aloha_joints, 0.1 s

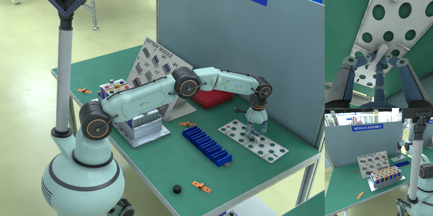R joints 17 57 42 3 71 -25, 633 -205 32, 0 0 -100, 99 12 0, 8, tips 0 -18 146, 7 6 144, -6 6 144. Torso joints 206. Base. Camera -502 -1191 1153, 45 70 -56, 84 -54 0
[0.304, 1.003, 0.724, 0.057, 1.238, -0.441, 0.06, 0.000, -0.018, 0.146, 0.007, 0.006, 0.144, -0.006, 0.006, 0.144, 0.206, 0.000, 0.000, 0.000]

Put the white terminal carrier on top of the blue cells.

[0.302, 0.949, 0.800, 0.058, 1.216, -0.441, 0.00, 0.000, -0.003, 0.139, 0.000, -0.005, 0.138, 0.003, -0.007, 0.136, 0.206, 0.000, 0.000, 0.000]
